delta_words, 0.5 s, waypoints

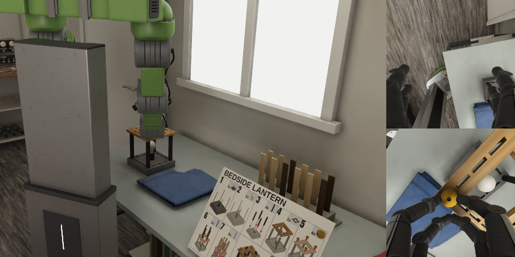R -164 622 1619, 0 100 -1, 7 1 100, 19, tips 19 -19 146, 18 16 145, -18 5 146, -18 -4 146. L -573 485 1776, 1 100 0, 87 0 49, 126, tips 18 74 147, 18 -74 147, -18 -74 147, -18 74 147. Base. Camera 826, 1 34 94, 100 -4 0

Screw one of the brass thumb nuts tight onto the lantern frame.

R right 1 away 2 tipaway 0 close 15t500527486i497467482m500465475r500535475 L away 1 B500500500
